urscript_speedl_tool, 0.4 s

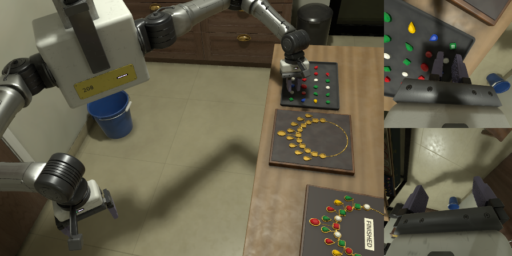R -322 689 367, 0 100 0, -92 0 -40, 94. L 271 891 973, 0 97 -26, -100 0 1, 21. Camera 1742, -9 74 67, 99 13 0

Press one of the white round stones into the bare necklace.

speedl(in_tool([0.000, 0.000, 0.000, 0.00, 0.00, 0.00]), a=5) # right
rq_move(0) # right
speedl(in_tool([-0.008, -0.003, 0.020, 0.00, 0.00, 0.00]), a=5) # left
rq_move(198) # left
